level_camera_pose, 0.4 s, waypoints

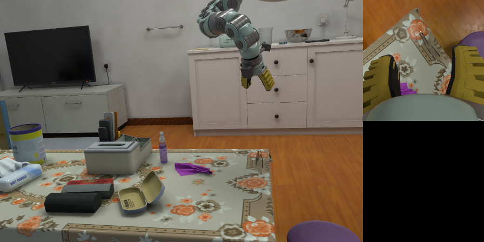R 256 190 1216, 26 88 40, 77 6 -64, 61. Camera 487, -2 24 97, 100 7 0
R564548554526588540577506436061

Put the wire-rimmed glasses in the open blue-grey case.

R564547559516582555596501471039
